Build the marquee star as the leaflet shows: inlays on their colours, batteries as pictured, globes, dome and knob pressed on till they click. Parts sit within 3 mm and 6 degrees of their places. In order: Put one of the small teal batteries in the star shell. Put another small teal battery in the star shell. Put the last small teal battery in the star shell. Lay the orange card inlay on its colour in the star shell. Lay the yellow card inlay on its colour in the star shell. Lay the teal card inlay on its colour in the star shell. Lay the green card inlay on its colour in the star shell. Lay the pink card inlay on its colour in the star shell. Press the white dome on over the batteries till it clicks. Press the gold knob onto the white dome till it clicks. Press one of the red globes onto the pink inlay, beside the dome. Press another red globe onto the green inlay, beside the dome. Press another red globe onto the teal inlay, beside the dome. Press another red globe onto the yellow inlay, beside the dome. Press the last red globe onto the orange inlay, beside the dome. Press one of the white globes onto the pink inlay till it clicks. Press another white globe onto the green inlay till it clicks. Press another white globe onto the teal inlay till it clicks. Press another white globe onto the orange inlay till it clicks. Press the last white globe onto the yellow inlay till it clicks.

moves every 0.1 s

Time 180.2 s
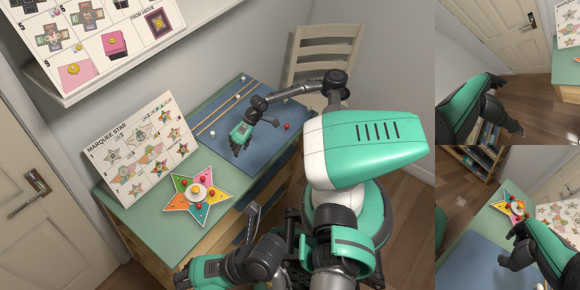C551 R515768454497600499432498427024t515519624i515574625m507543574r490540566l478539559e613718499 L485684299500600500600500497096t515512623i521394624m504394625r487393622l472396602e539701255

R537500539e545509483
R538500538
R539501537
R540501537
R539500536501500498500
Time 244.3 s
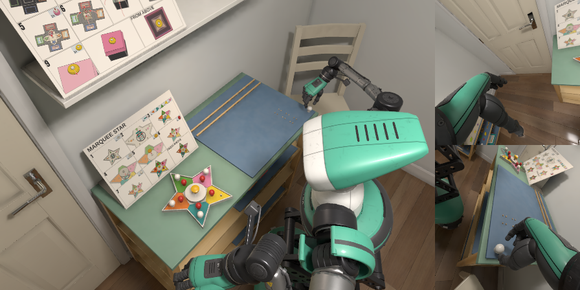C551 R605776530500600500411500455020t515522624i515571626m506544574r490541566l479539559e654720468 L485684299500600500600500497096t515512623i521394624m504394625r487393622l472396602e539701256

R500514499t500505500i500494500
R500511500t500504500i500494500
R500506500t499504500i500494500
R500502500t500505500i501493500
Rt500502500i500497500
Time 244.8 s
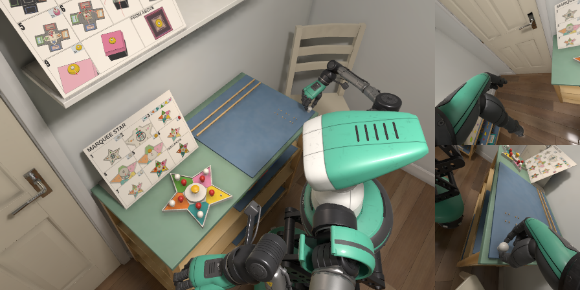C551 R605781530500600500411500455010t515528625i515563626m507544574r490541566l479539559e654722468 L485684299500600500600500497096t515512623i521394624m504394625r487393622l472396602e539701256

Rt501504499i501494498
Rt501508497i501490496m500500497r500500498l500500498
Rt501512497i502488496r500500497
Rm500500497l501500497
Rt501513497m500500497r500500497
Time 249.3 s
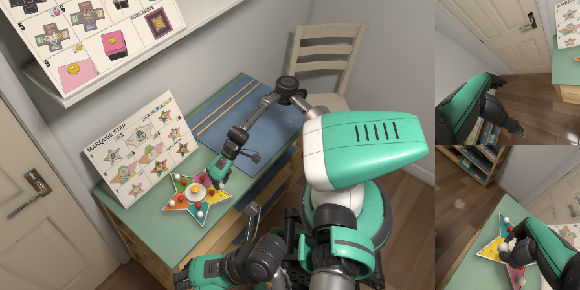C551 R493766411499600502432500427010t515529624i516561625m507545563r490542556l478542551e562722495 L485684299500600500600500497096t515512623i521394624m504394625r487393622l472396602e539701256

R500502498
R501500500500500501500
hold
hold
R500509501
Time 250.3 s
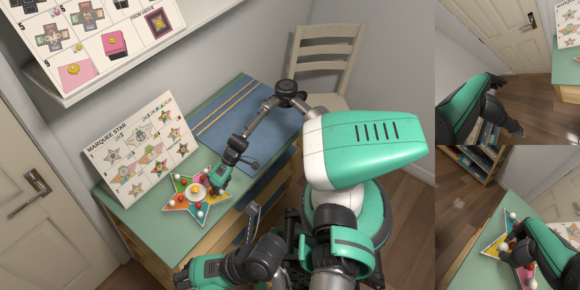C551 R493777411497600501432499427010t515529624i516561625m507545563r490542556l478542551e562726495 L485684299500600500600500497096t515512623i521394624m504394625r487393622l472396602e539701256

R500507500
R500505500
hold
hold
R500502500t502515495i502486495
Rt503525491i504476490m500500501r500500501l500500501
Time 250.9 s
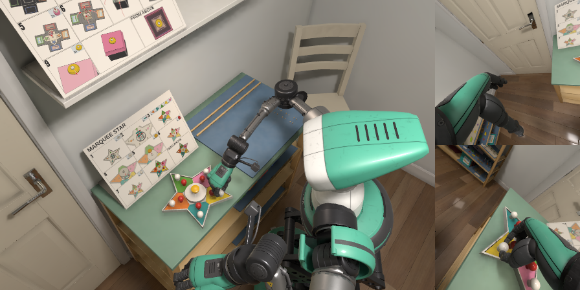C551 R493779411497600502432499427009t515529624i516561625m507545563r490542556l478542551e562727495 L485684299500600500600500497096t515512623i521394624m504394625r487393622l472396602e539701256

R500503500t504533486i506469485r500501500
hold
R500504500t504533486i505469485m500500499l500500499
R500507500
R500510500
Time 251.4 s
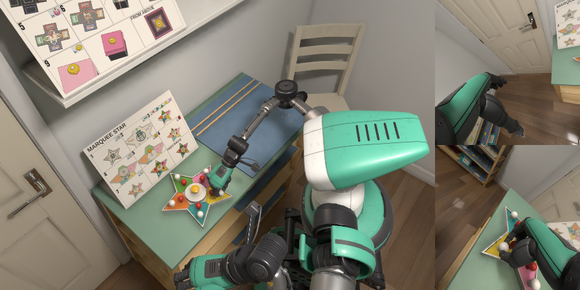C551 R493779411497600501432499427008t516530624i516561625m507545563r490543556l478542551e562727495 L485684299500600500600500497096t515512623i521394624m504394625r487393622l472396602e539701256

R500513500
R500513500t503532486i506468484
hold
R500507500e500498500
R500501500
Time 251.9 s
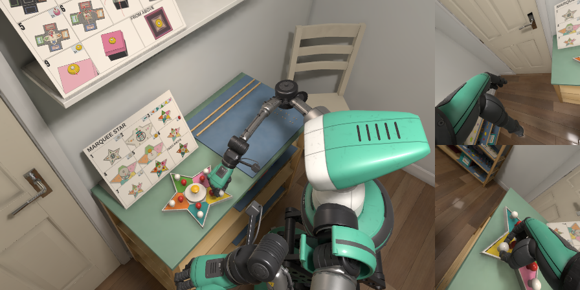C551 R493780411496600502432499427008t515529624i516560625m507545563r490543556l478542551e562727495 L486684299500600500600500497096t515512623i521394624m504394625r487393622l472396602e539701255

R500498500
R500497500
R500497500
hold
hold
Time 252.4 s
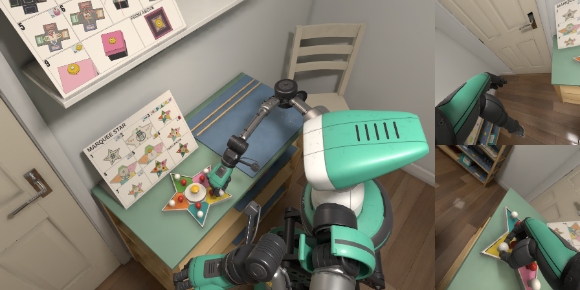C551 R493779411497600501432499427008t516529624i516560625m507545563r490543556l478542551e562726495 L485684299500600500600500497096t515512623i521394624m504394625r487393622l472396602e539701255

hold
R500500500t502525491i504476489
R500501500t500509498i501491497
Rt500499500i499500500
Ri499501500
Rt500499500i500502500
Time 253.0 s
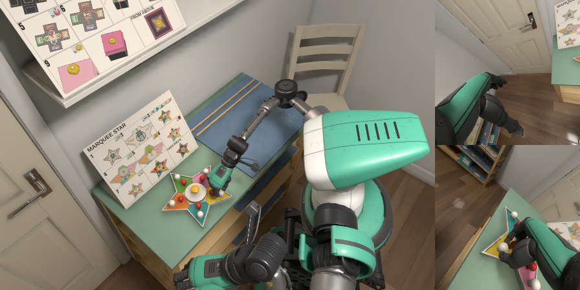C551 R493779411497600501432499427011t516527624i516562625m507545563r490543556l478542551e562726495 L485684299500600500600500497096t515512623i521394624m504394625r487393622l472396602e539701255

R501499500t500499500i500502500
R501497500t500495500i500506500m500500502r500499501l500499501
R500495500t500490500i500511500r500500503
R500491500t499486500i499516500m500498507r500498506l501498505
R500486500t499484500i499518500m499498508r500499503l501499504
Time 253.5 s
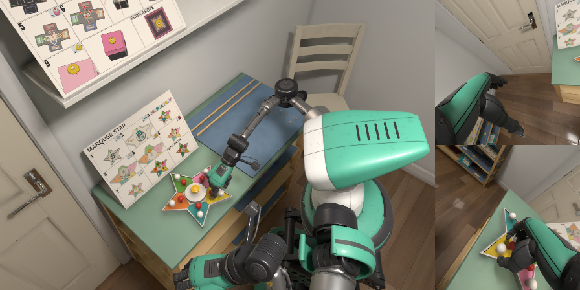C551 R493776411497600501432499427030t515515624i515577626m507543568r490542561l478540554e562725495 L485684299500600500600500497096t515512623i521394624m504394625r487393622l472396602e539701255

R501480502500501500500t500483500i500518500m499499507r500500502
R503475504500502500500t500483500i500517500m500501504r500498504l501500502
R506469510500505500500t500487500i500513500m500501502
R509465518500509500500t500493500r500499503l500500502
R513463526500514500500m500500501r500500502l500500502
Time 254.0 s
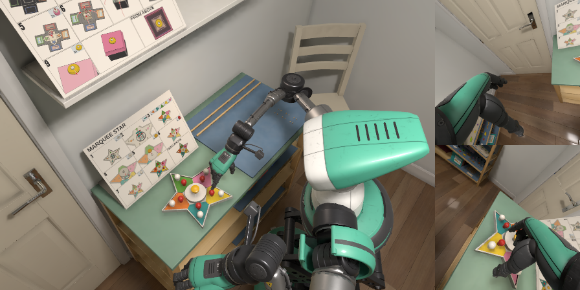C551 R496761417497600501425498434063t515494624i515600626m506544574r490540565l478539557e567720497 L485684299500600500600500497096t515512623i521394624m504394625r487393622l472396602e539701255

R516464532500517499500
R518468537500519499500l501500502
R518472538500520499500
R519478539500520499500
R519483539499521499500
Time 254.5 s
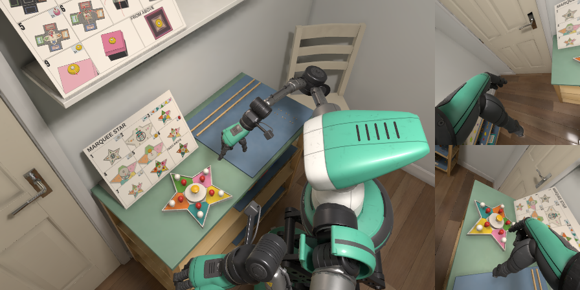C551 R505745436497600501406498465063t515494624i515599626m506544574r490540566l479539560e587715502 L485684299500600500600500497096t515512623i521394624m504394625r487393622l472396602e540701255

R519488539499521499500
R519493539500520499500
R519497539500520499500
R518499539500521499500e536504494
R518500539500520498500
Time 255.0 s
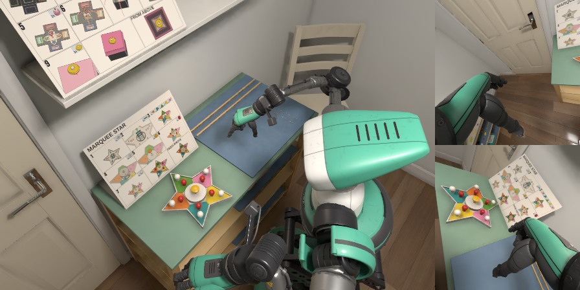C551 R515743455498600500400498499063t515494624i515599626m506544574r490540566l479539560e610715500 L485684299500600500600500497096t515512623i521394624m504394625r487393622l472396602e539701255

R517500538500519498500
R515500533500517499500
R512501526500514499500
R508504518500510499500
R505506512500506499500
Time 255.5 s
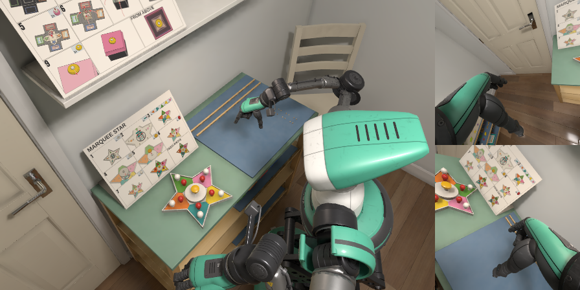C551 R522744471500600499404500528063t515494624i515599626m506544574r490540566l479539560e623716495 L485684299500600500600500497096t515512623i521394624m504394625r487393622l472396602e539701256

R502504506
hold
hold
hold
hold
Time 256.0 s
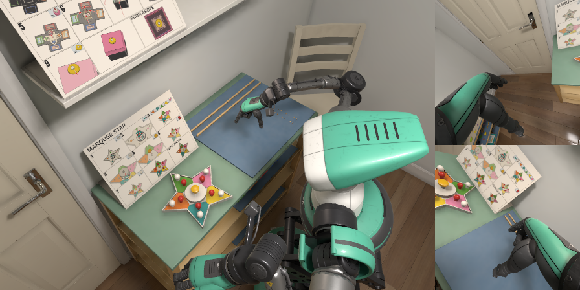C551 R523745472501600500404501529063t515494624i515599626m506544574r490540566l479539560e624716495 L485684299500600500600500497096t515512623i521394624m504394625r487393622l472396602e539701256

hold
hold
hold
hold
hold
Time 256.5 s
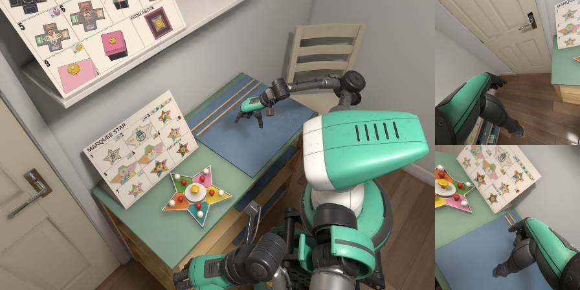C551 R523745472501600500404501529063t515494624i515599626m506544574r490540566l479539560e624716495 L485684299500600500600500497096t515512623i521394624m504394625r487393622l472396602e539701256

done
